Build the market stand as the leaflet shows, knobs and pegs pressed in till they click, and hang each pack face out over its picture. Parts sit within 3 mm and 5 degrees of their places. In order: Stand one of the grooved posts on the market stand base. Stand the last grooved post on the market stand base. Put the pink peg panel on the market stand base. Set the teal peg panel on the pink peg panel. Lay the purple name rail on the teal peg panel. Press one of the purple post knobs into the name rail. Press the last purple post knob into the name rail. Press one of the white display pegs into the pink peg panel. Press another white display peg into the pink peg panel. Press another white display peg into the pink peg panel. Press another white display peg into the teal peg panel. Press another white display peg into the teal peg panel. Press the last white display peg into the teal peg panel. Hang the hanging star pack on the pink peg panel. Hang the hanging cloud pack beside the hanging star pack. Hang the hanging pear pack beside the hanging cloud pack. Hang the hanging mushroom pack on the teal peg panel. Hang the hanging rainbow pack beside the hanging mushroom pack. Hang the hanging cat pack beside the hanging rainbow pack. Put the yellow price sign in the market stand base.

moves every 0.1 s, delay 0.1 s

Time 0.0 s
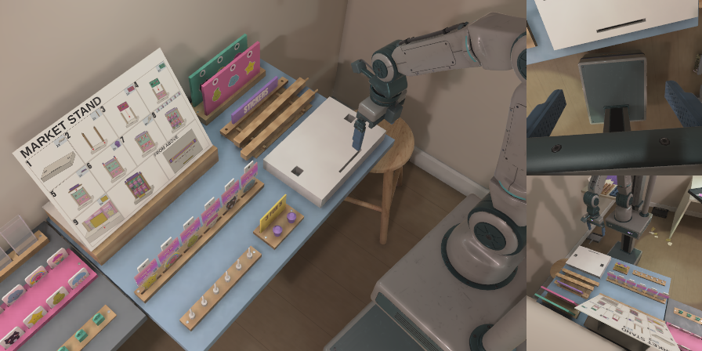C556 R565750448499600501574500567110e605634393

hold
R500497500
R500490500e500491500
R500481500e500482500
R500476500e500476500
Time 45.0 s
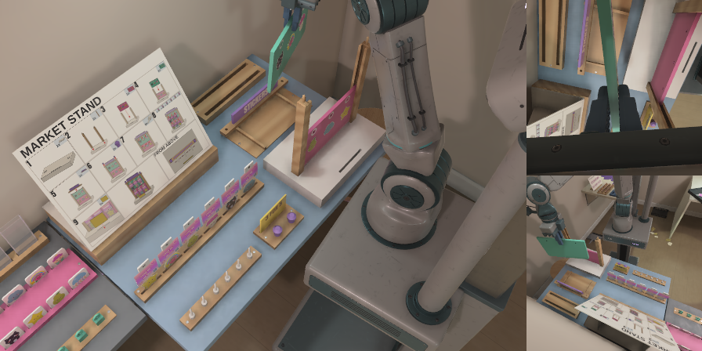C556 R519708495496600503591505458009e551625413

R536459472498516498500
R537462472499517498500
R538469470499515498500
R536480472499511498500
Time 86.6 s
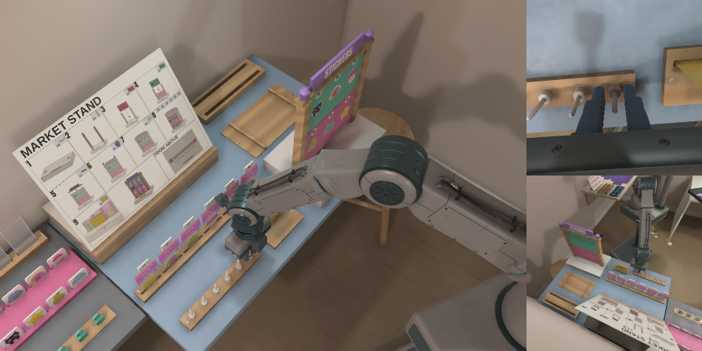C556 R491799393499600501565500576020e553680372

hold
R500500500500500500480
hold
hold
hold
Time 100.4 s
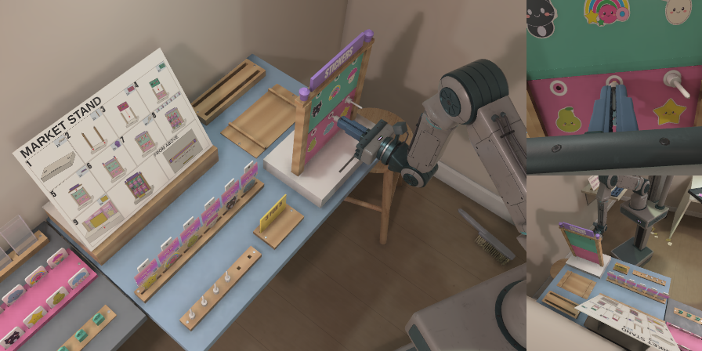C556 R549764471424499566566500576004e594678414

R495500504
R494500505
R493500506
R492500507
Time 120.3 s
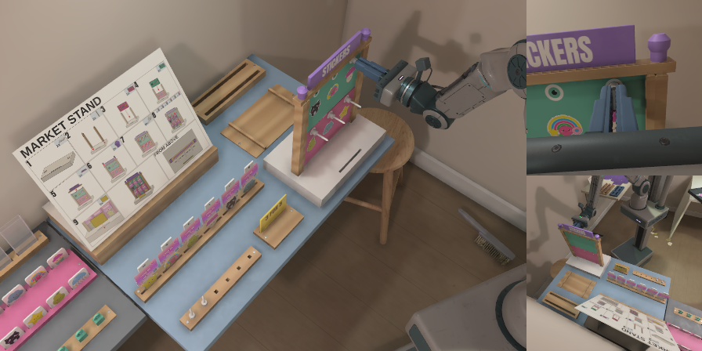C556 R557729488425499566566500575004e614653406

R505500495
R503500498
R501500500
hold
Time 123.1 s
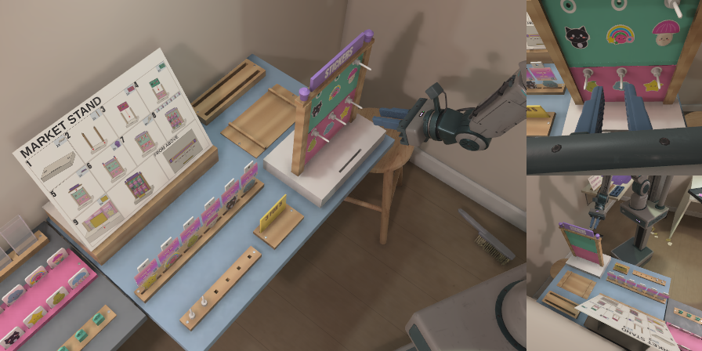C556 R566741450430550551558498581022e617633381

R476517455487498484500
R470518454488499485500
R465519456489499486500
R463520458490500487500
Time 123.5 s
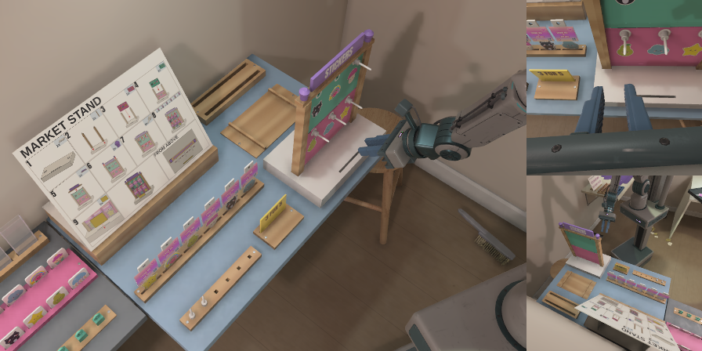C556 R554748431442571540557500582022e612630371

R460520460491500488500
R459519461492501489500
R458519463492501489500
R458519465493501490500
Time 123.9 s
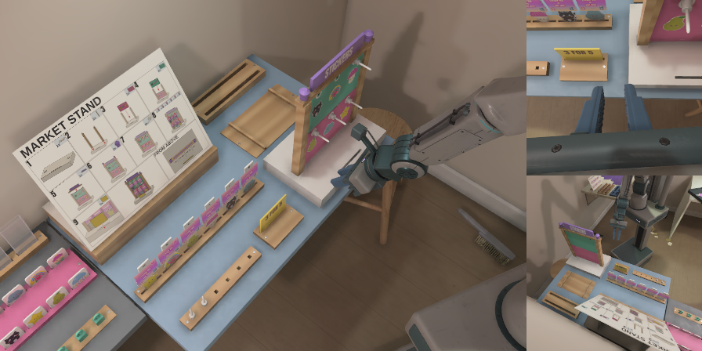C556 R537756416454583531558501582022e600632367

R457519466493501491500
R456519466493501492500
R455518467494501492500
R455518468494502492500e465521494
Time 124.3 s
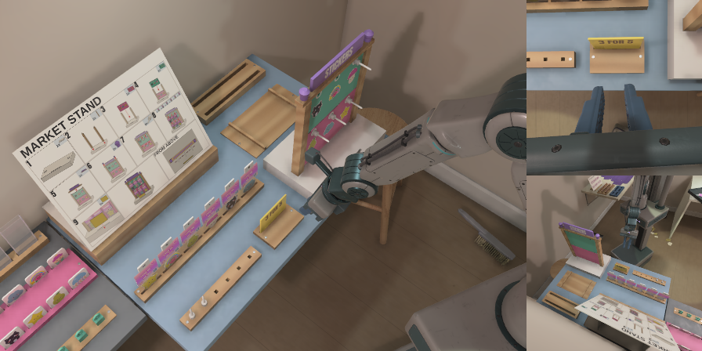C556 R520764402466591523559502581022e584639362

R455518468494502492500
R456518469494502492500
R456518468494501492500
R455518467494501493500
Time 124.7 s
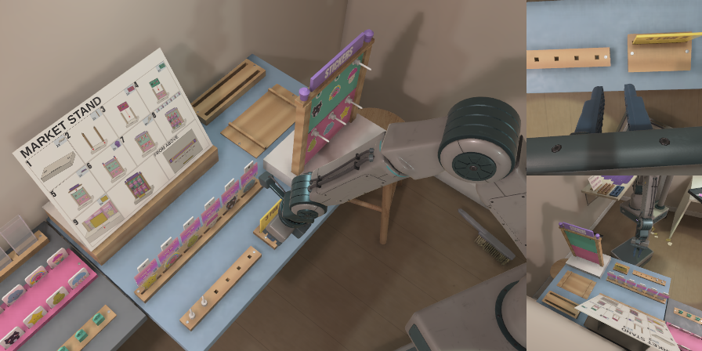C556 R501771389477596516561501579022e571649361

R455518468494501493500
R455518468494502493500
R455518468494502492500
R455518467494501492500
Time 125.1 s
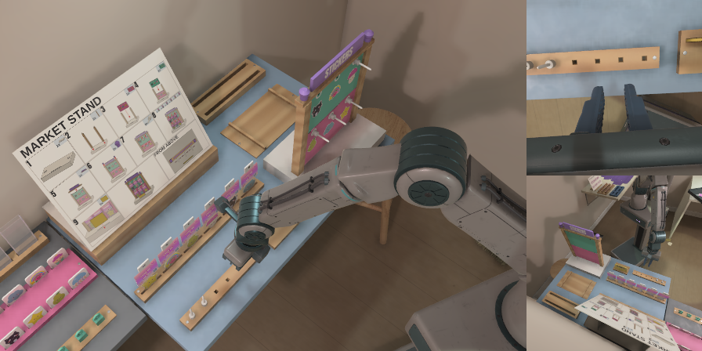C556 R483779375488599508563501577022e557664359

R456518469494501493500
R459520471495502494500
R469527479496501495500
R481533487498501497500
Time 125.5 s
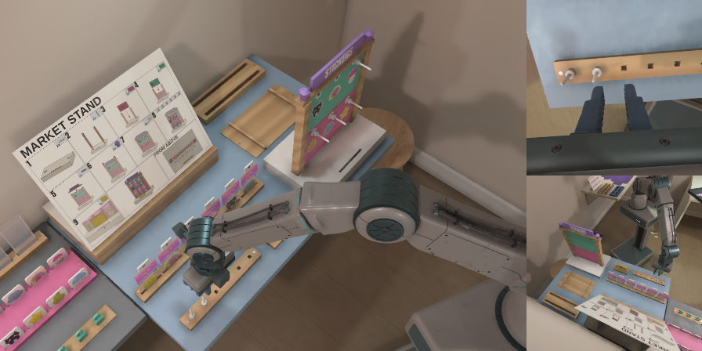C556 R467788364498600501565500576022e545687355

R491533494
R497526498
R499515500
R500505501
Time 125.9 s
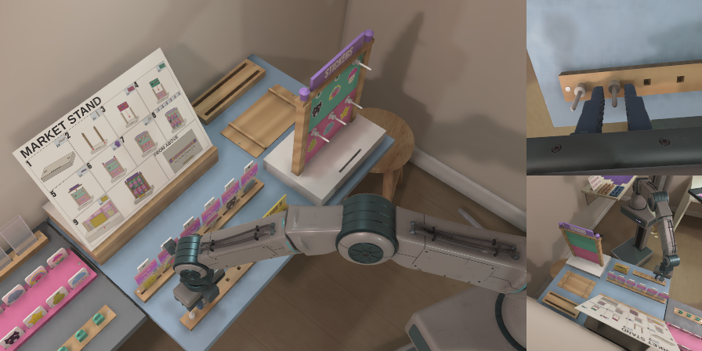C556 R465799362499600500565500576022e543697354

hold
hold
hold
R500500500500500500478
hold
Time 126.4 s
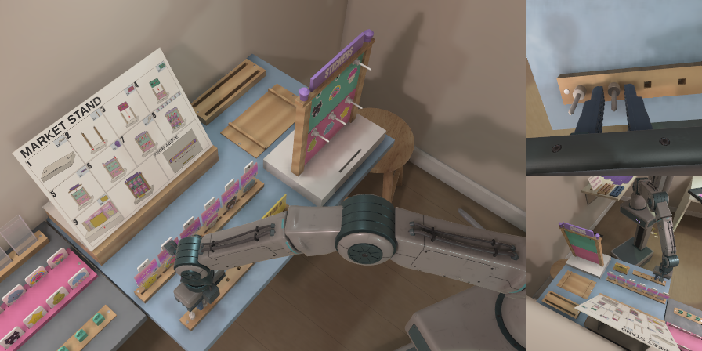C556 R465799362499600500565501576022e543697354

hold
hold
R500498500
R501489501
R503478502500499501500
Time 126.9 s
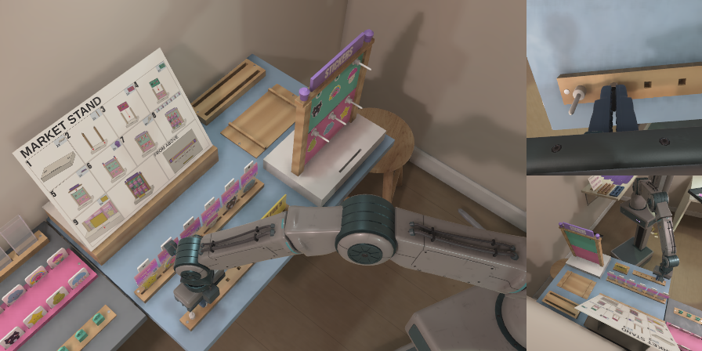C556 R465798362499600500565500576004e543696354

R511469510501498503500
R520466520503497505500
R531470529504496506500
R536476534505494508500
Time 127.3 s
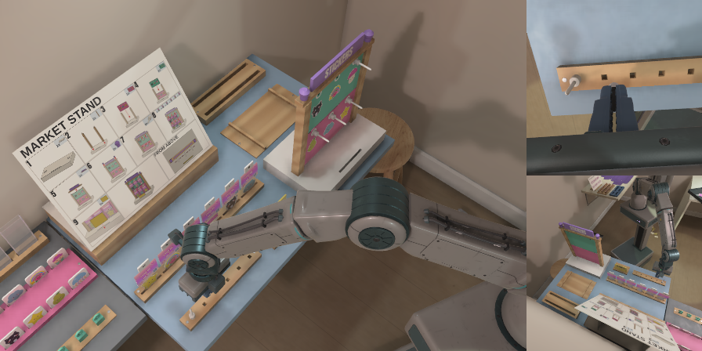C556 R470787368494600503563502578004e549678357

R539479536506494508500
R539479536506494508500
R539479536506494508500
R539480536506494509500
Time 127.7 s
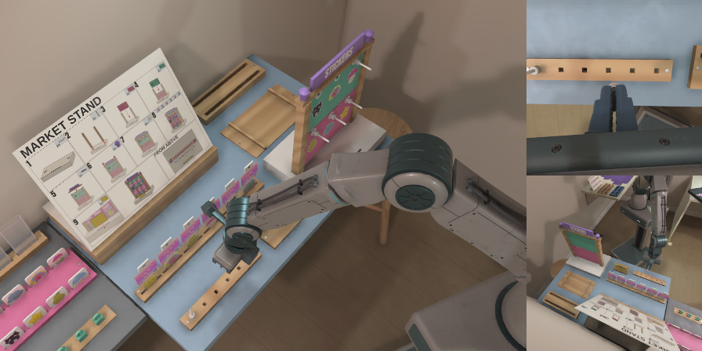C556 R486778382482598510556502583004e562659363

R538480537506495510500
R537479537507496510500
R536478539508497511500
R535478539508497512500
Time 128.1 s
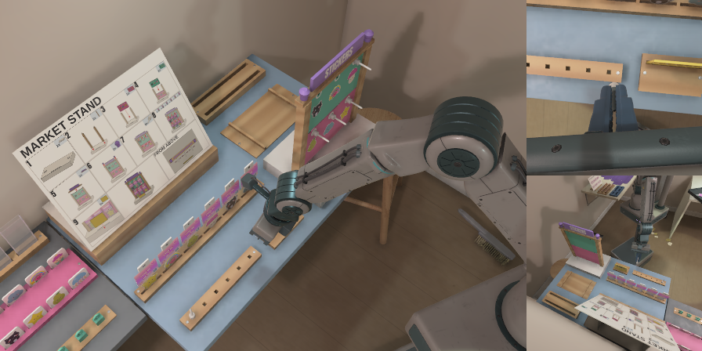C556 R501769397467593517550501587004e576646366

R535478540509498513500
R534478542510499513500
R532477542511500514500
R531477542511501516500
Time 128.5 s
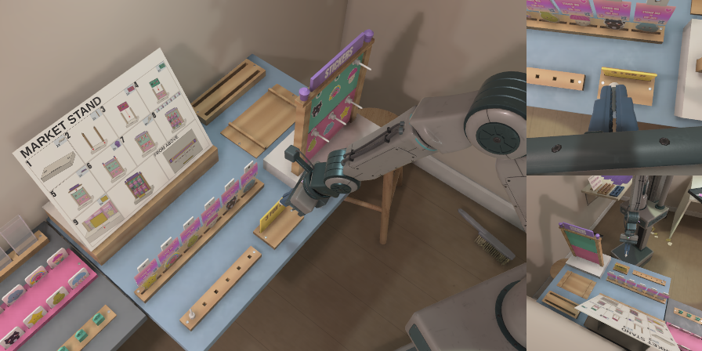C556 R515760413451582528548498588004e588639369

R529478541511502516500
R528478541511503516500
R525478539511503516500
R525479539510504517500
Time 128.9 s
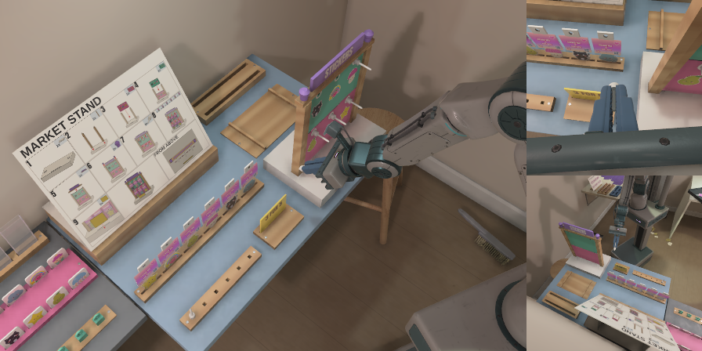C556 R527751430436564541551496586004e595637373

R524479538510504517500e506505516
R523480537511504517500
R522480535511504516500
R523480536511505516500
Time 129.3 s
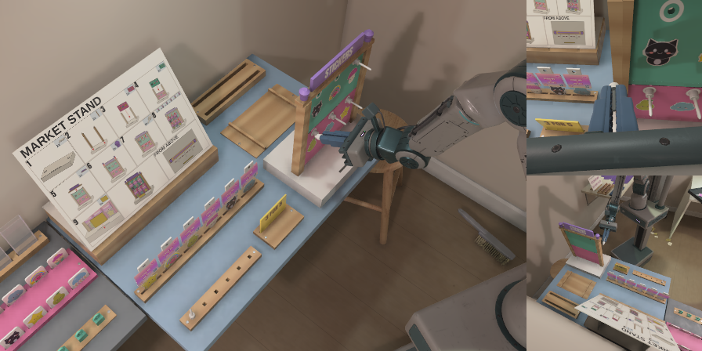C556 R536743445426541553556496583004e597639380

R524479536510505517500
R524479535510504517500
R522480534510504516500
R519481534510504515500
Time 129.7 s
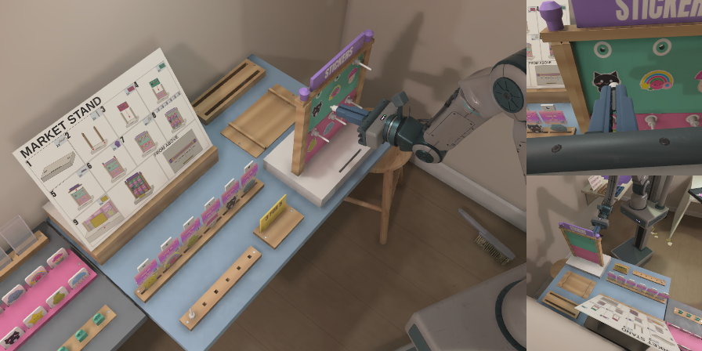C556 R546734459423516562562498578004e600645390

R509486529508503511500
R500491523505502507500
R496496513
hold
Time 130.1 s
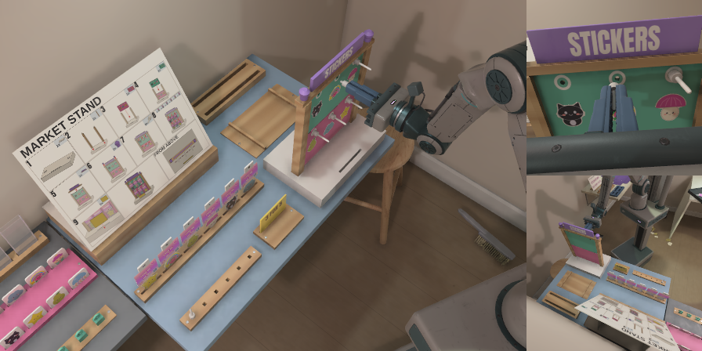C556 R550729470424499565565499576004e600649396

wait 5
R500500499
hold
R500499500500500501500
hold
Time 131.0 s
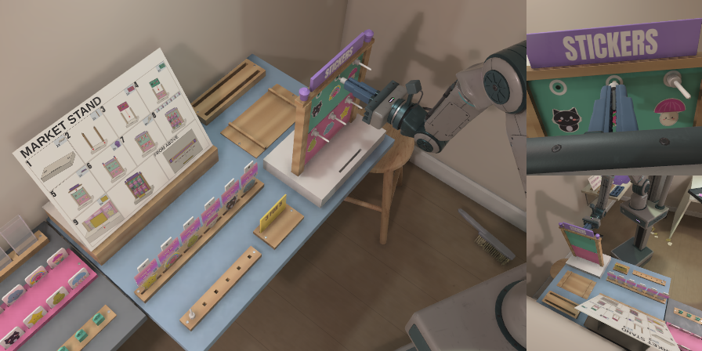C556 R549729471424499565565499576004e600649396

R500500500
hold
R499501500
R498501502
R497501503
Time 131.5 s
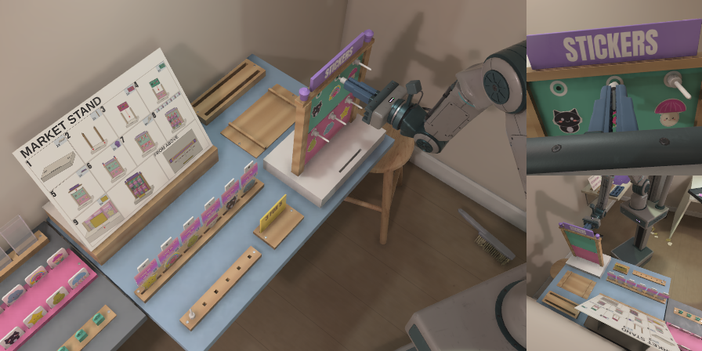C556 R549729471424498565565500576004e600650396

R495500505
R493500506
R490500508
R491500508
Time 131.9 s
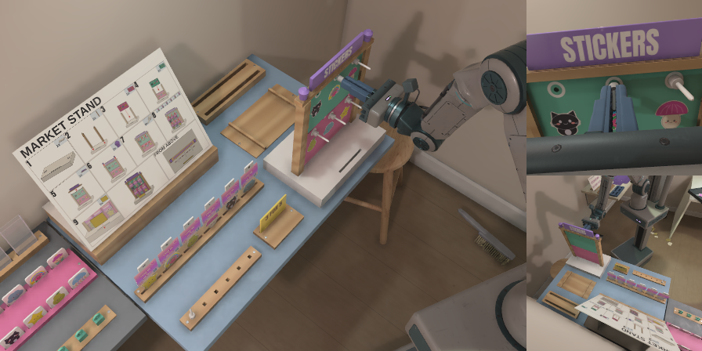C556 R547729473424498565565500576004e599651397

R493500506
R498500502
R503500497
R505500495
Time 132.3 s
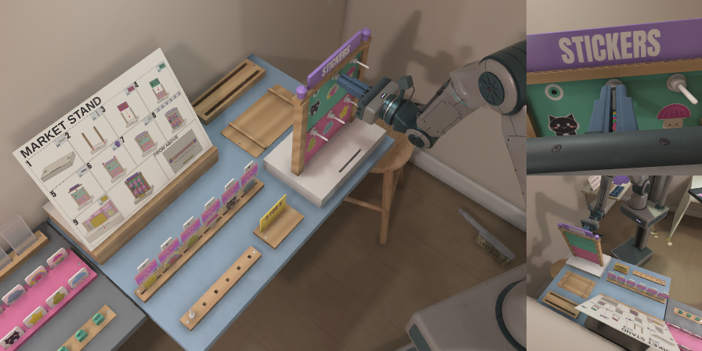C556 R546729474424498565565500576004e599651397

R504500496
hold
hold
R500500500500500500518
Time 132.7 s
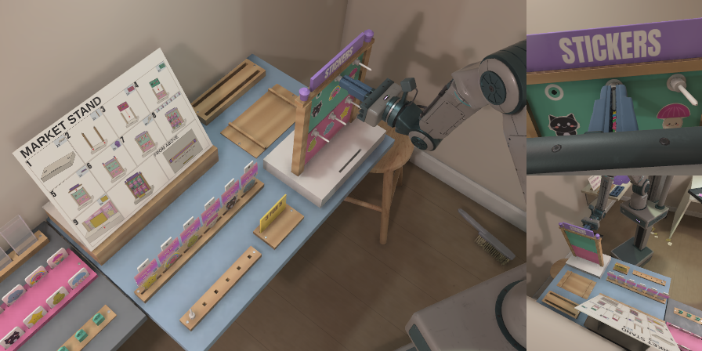C556 R547729473424498565565500576004e599650397

hold
hold
hold
R502500499
R508503494
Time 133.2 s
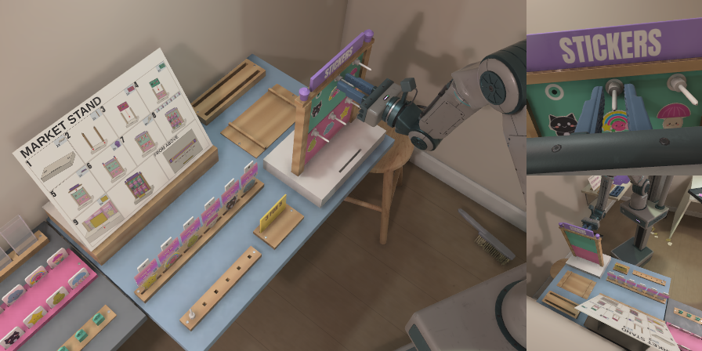C556 R547729473424498565565500576022e599650397

R515507486
R519513476498499497500e501497497
R517517468496497493500
R507518464493494489500
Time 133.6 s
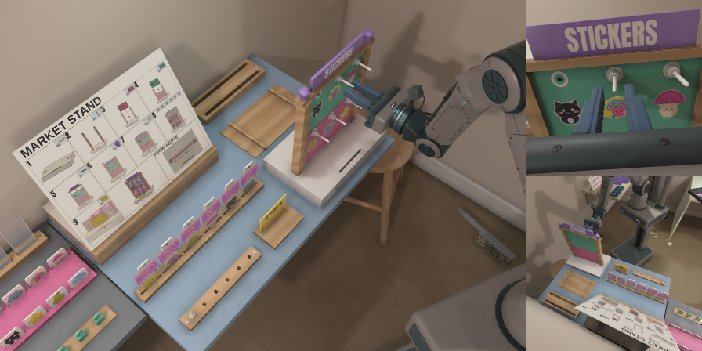C556 R553733466424501565565499576022e600649395

R498519465491493486500
R492518467490492485500
R490519466490492484500
R488519464490493484500
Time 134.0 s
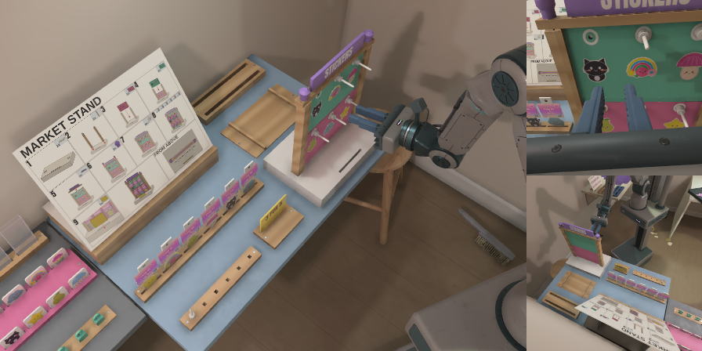C556 R552741452420524556557497582022e601643388

R485520462490494484500
R478520460489495484500
R473521458489496484500
R468521457489498485500
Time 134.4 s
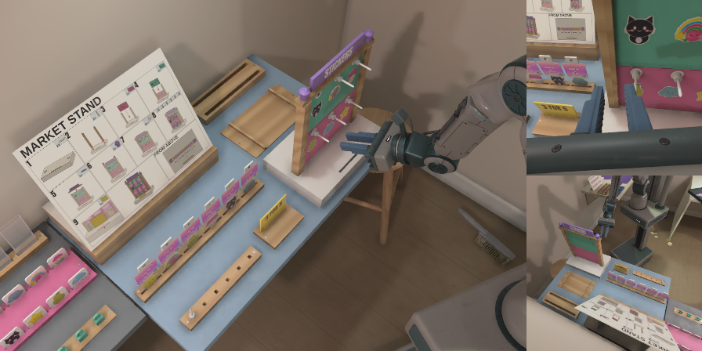C556 R544749436424548544549498587022e598638378

R465521458489499485500
R463520460490500486500
R463519461491501486500e476503476
R462519460492501487500
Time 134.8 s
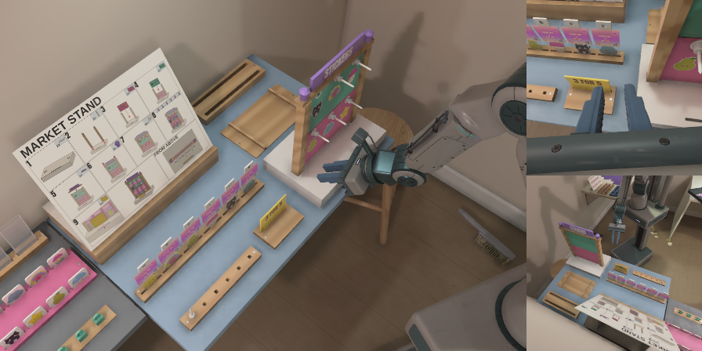C556 R530757420435568535548501588022e591637369

R461518461492502488500
R461518463492503488500
R461517464492503488500
R460516463492503489500
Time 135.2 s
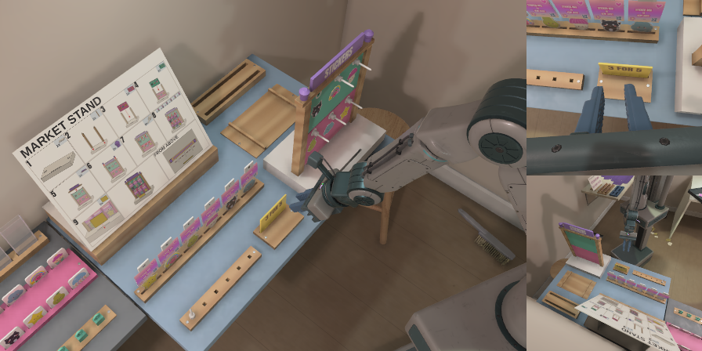C556 R514765404449582528551503586022e580642361

R460516464493503489500
R459516464493503489500
R459516464493503489500
R459515465493503490500
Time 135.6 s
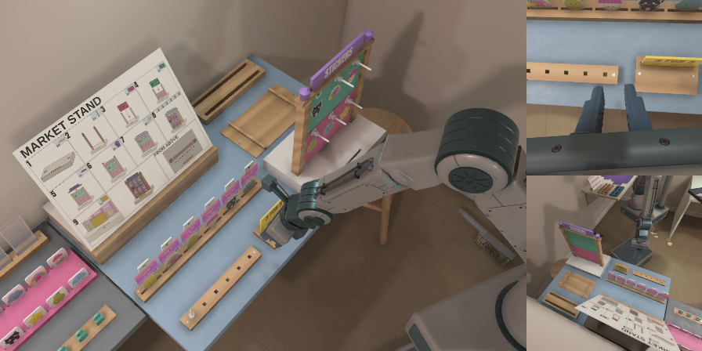C556 R497771389464591521555503583022e568650355

R460515465493503490500
R460515464493503490500
R460515464493504489500
R459515464494504489500
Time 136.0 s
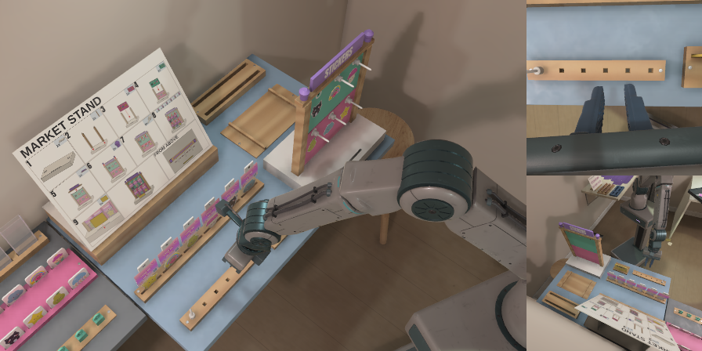C556 R481778375479597512560503580022e556664351

R460515465494503490500
R461516466493503491500
R463517469493503491500
R472524476495502493500
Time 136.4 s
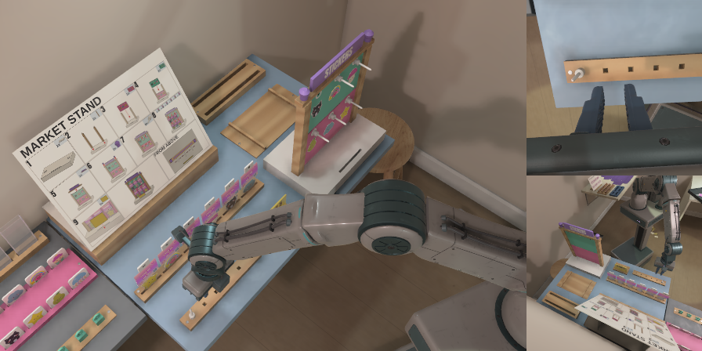C556 R465784361494600504564501577022e544687347

R482531484497501496500
R492531493
R497526498
R499515500
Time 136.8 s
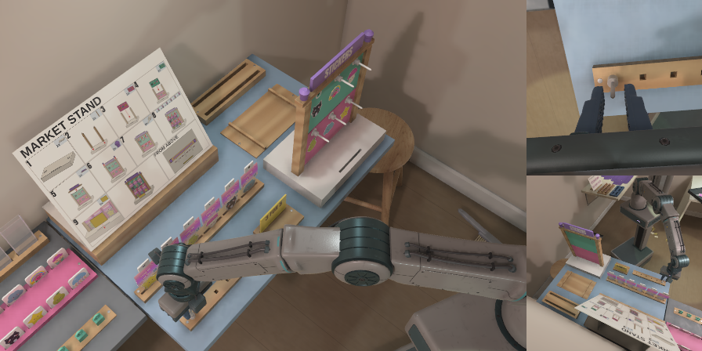C556 R459796355500600500565500576022e540705346

R500506501
R500500501
hold
hold
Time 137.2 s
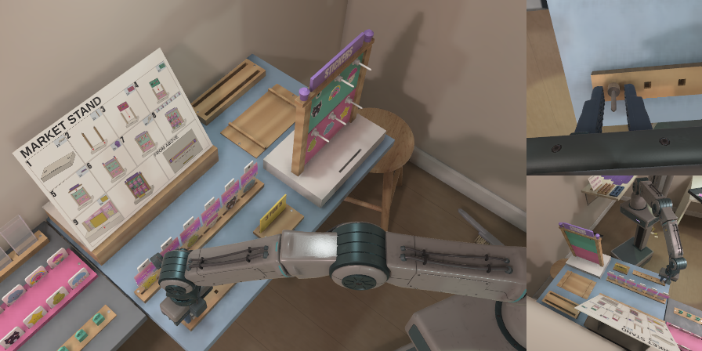C556 R459799355499600500565501576022e540706346

hold
R500500500500500500478
hold
hold
hold
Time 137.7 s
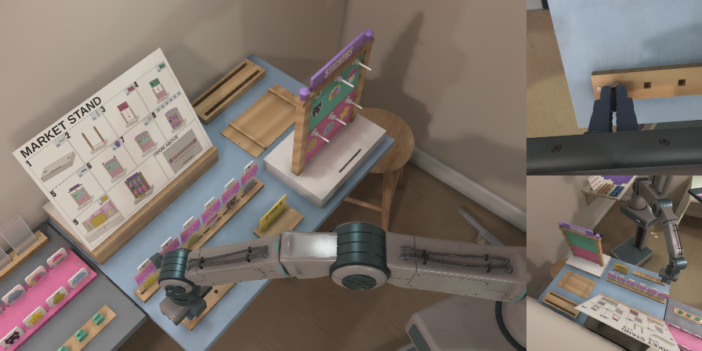C556 R458799355499600500565501576004e540706346

R501498500
R501489500
R502478502
R510468511502499502500
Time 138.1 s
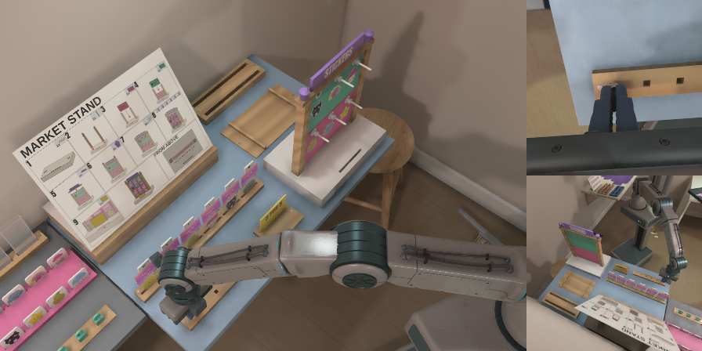C556 R459795355499600500565501576004e541702346

R521464521503497504500
R532466530504496506500
R538471535504495507500
R540476537505495507500
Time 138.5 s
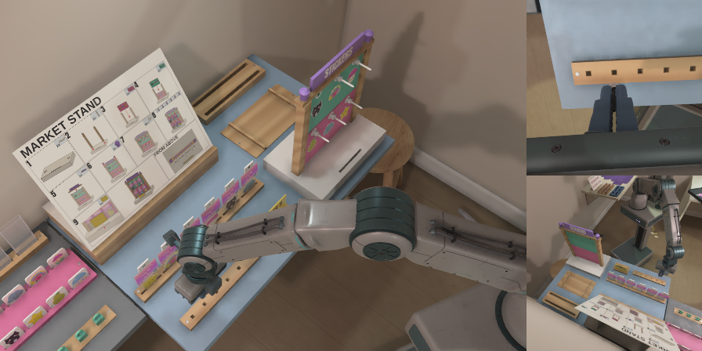C556 R469782366491599505561502579004e549676350

R540476538505495507500
R540476538505495507500
R540476538505494508500
R539476538506495508500
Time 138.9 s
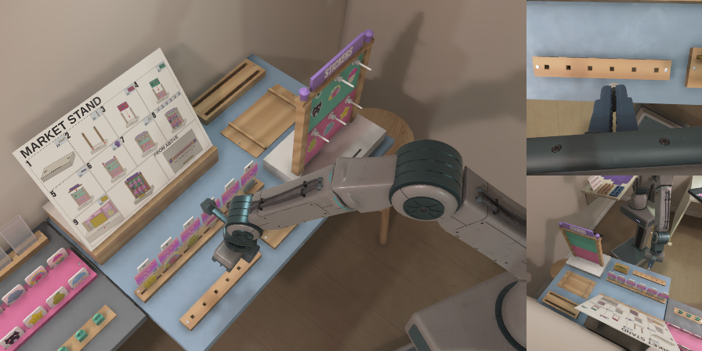C556 R485772381479597511554502584004e562657356

R539476538506496509500
R538476538507496509500
R538476540507496510500
R536475541508497512500
